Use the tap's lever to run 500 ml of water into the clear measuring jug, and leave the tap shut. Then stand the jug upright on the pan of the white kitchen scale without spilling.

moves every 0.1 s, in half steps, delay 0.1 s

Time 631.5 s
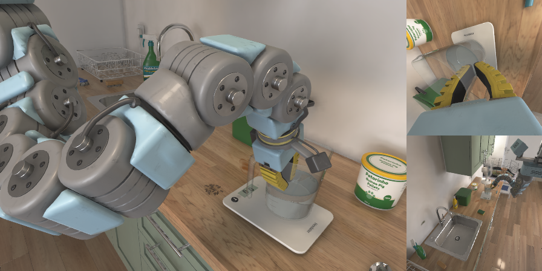C527 R541579361530590530437543435002e479540310

hold
hold
hold
R500496500
R498500504
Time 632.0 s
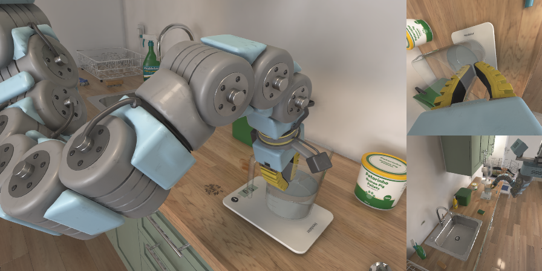C527 R541579362530590530437543435002e478540310

R497502507
R497504507
R497504507
R496504508
R497502507e502514506
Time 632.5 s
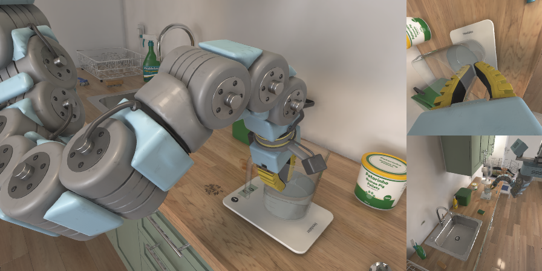C527 R540581364530590530437543435002e478542311

R497502507e502514506
R497502507e501510504
R499504506
R500504503
R500506500
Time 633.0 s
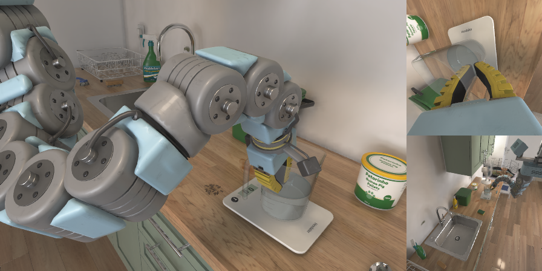C527 R539583365530590530437543435002e478544313

R500506500
R500508500
R500508500
R500508500
R500508500e498514504
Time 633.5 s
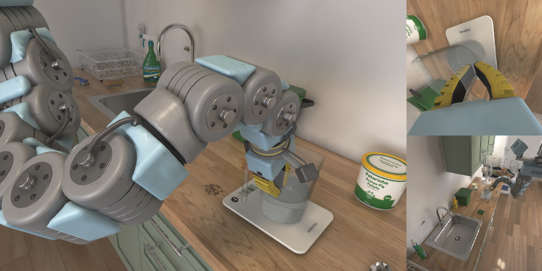C527 R539586365530590530437543435002e477546313

R500508500e498516504
R499508498
R499496498
hold
hold
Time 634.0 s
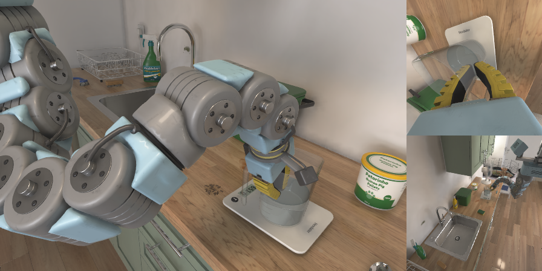C527 R539587365530590530437543435002e477548314

hold
hold
hold
R501500502500500500540
R502500503500500500540
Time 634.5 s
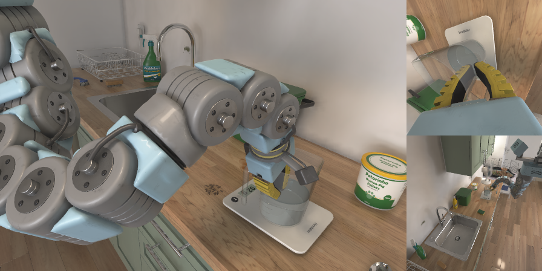C527 R540587365530591530437542435009e477548314

R501500502502500499540
R501500502502500499523
R501492502500500500500
R500478500
R500458500e514468492
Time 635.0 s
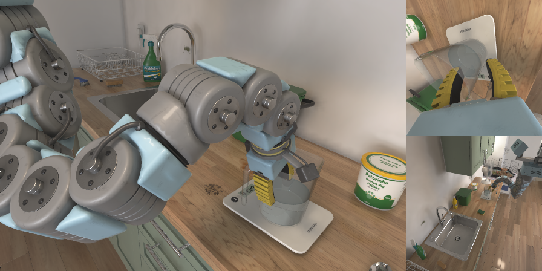C527 R540585366530591530437542435052e478547314

R500438500500500500503e518454487
R498422494
R487420485502500499517
R466438467503498498500
R450462448505498496520
